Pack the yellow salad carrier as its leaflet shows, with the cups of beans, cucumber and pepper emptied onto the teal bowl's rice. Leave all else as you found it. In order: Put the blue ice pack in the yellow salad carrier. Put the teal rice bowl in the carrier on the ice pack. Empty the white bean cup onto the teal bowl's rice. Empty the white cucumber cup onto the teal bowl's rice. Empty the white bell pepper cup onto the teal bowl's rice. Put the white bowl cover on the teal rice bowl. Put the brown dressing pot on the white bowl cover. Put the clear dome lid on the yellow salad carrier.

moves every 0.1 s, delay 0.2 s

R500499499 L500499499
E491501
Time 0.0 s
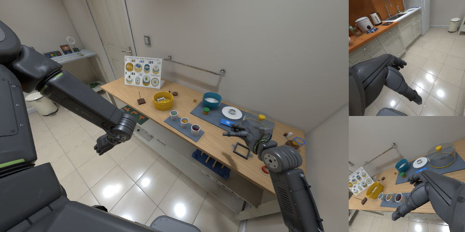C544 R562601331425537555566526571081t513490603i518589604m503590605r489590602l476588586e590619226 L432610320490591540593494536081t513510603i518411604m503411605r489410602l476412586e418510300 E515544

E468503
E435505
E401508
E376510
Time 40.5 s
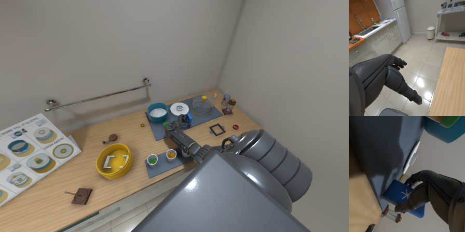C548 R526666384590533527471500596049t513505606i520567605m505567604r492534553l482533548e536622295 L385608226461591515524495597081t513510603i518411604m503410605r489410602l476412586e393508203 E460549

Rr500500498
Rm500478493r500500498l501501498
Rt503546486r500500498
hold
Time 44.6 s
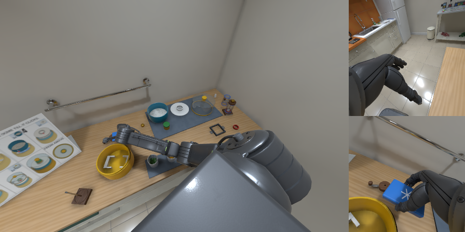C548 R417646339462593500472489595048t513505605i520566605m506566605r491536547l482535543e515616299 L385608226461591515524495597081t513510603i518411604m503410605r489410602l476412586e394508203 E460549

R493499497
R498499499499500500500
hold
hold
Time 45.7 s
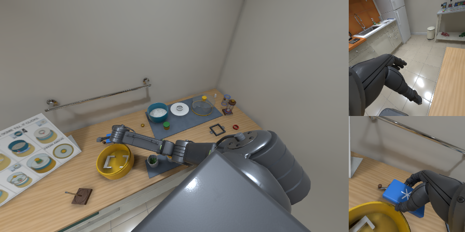C548 R414646338461592497472492596048t513505605i520566605m506566605r491536547l482535543e512615299 L385608226461591515524495597081t513510603i518411604m503410605r489410602l476412586e393508203 E460549

hold
B499503498
B496511492
B491523484
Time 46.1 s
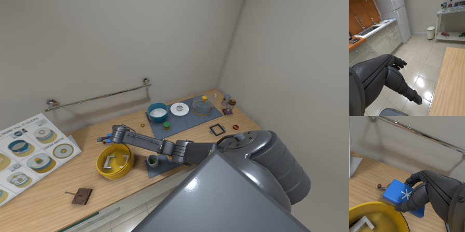C549 R414646338461592497472492596048t513505605i520566605m506566605r491536547l482535543e512615299 L385608225461591515524495597081t513510603i518411604m503410605r489410602l476412586e393508202 E460549

B486535476
B482545470
B480552465
R499498497 B479557461
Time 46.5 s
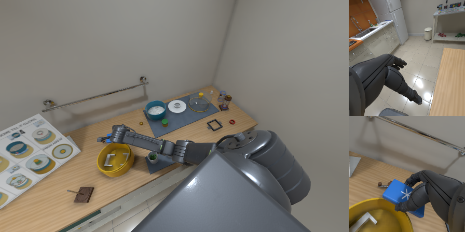C549 R414646338461592496472492596048t513505605i520566605m506566605r491536547l482535543e511615297 L385608225461591514524495597081t513510603i518411604m503410605r489410602l476412586e393508201 E460549

B479559460
B479557461
B481552464
B483545469
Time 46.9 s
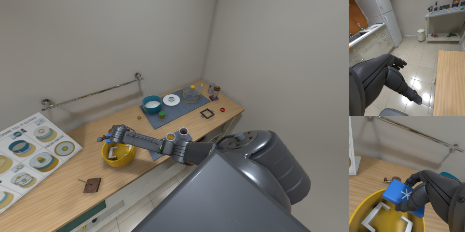C548 R414646339461592497472492596048t513505605i520566605m506566605r491536547l482535543e512615300 L385608226461591515524494597081t513510603i518411604m503410605r489410602l476412586e393508204 E460549

B486535476
B490524483
B495512491
hold
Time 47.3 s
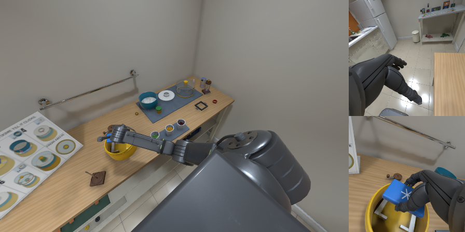C548 R415646339461592497472491596048t513505605i520566605m506566605r491536547l482535543e513615301 L386608227461591515524494597081t513510603i518411604m503410605r489410602l476412586e394508205 E460549

hold
hold
Rt503546486m499479493
hold
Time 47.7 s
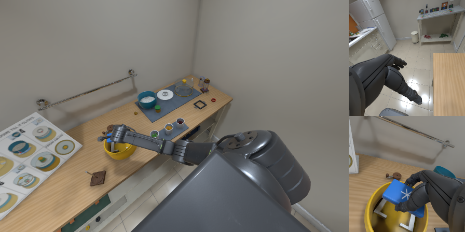C549 R414646338461592496472492596048t513505605i520566605m506566605r491536547l482535543e512615298 L385608226461591514524495597081t513510603i518411604m503410605r489410602l476412586e393508203 E460549

hold
hold
hold
hold
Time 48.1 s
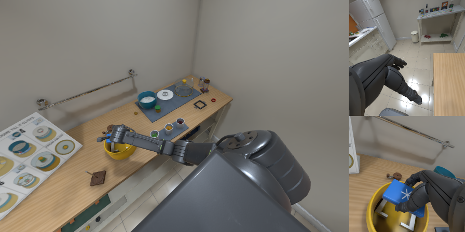C548 R414646338461592497472492596048t513505605i520566605m506566605r491536547l482535543e512615299 L385608226461591515524494597081t513510603i518411604m503410605r489410602l476412586e394508203 E460549

hold
hold
R501501500500500499500
R501504501499500498500
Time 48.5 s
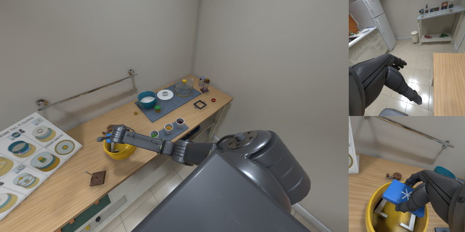C548 R414646338461592497472492596048t513505605i520566605m506566605r491536547l482535543e512615299 L385608226461591515524495597081t513510603i518411604m503410605r489410602l476412586e393508203 E460549

R501510501498500497500
R501517502498500497500
R501524502498500497500
R500528502498500496500
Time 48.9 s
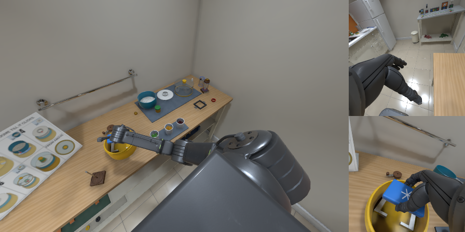C548 R414649339464593495472494596048t513505605i520566605m506566605r491536547l482535543e511614299 L385608226461591515524495597081t513510603i518411604m503410605r489410602l476412586e393508203 E460549

R500529501498500497500
R501528500498500498500
R502524500
R502517500
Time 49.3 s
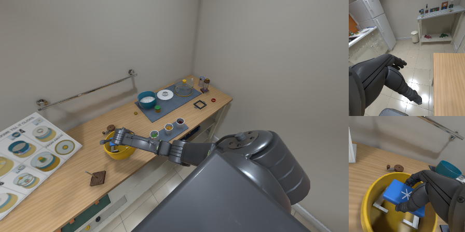C548 R414660339467594493472498596048t513505605i520566605m506566605r491536547l482535543e508614298 L385608226461591515524495597081t513510603i518411604m503410605r489410602l476412586e394508203 E460549

R502510500
hold
hold
hold
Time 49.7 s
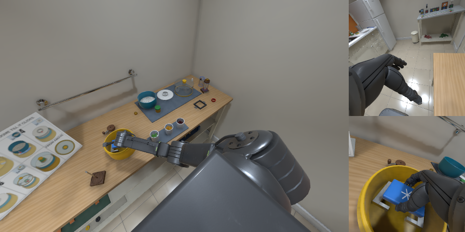C548 R414665339468594492472498596048t513505605i520566605m506566605r491536547l482535543e507613297 L385608226461591515524495597081t513510603i518411604m503410605r489410602l476412586e393508203 E460549

hold
R501501500500501499500
R501503500499501499500
R501507499499501498500
R501510499499501499500
R502513499499501499500
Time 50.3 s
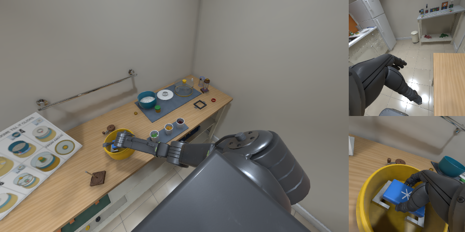C548 R414666339469595492473499596048t513505605i520566605m506566605r491536547l482535543e506613297 L385608226461591515524495597081t513510603i518411604m503410605r489410602l476412586e393508203 E460549

R502513500
R502513500e494496502
R501511500t504536493i498481496m499484496e495495504
R501509500t501513500i499493499m500494499e495496504
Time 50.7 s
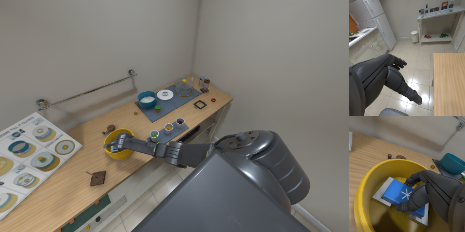C548 R414671339470595491473500596048t513505605i520566605m506566605r491536547l482535543e504612296 L385608226461591515524495597081t513510603i518411604m503410605r489410602l476412586e394508203 E460549

R502506500t500499500i500501500m500501500e496497502
Rt500499500i500501500
R502501499t500499500i500502500m500502500
Rt500499500i500502500m500503500
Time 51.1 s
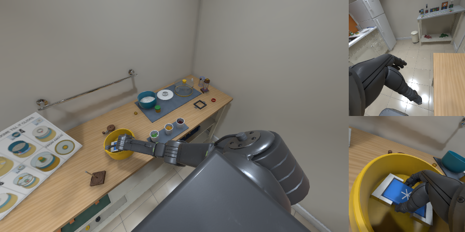C548 R414674339470595491474500596052t513502605i520567605m506567604r491536547l482535543e503611297 L385608226461591515524495597081t513510603i518411604m503410605r489410602l476412586e393508203 E460549

Rt500496499i500506500m500507501r500499501l500499501
Rt500495499i500510500m499514501
Rt500496499i500509500m499517501r500499505l500498504
Rt500499500m498518500r500499504
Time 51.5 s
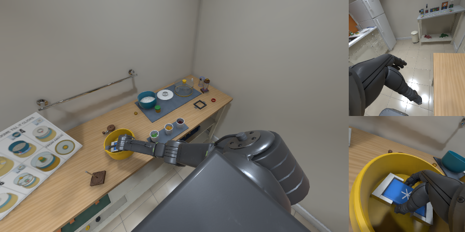C548 R414674339470595492473500596058t513500605i520572605m506569604r491535547l482535543e503611297 L385608226461591515524494597081t513510603i518411604m503410605r489410602l476412586e393508203 E460549

Rt500501500m498515500
R501501501t500502500m498511500r500499503l501500501
Rl501500501
R501498501l501500501
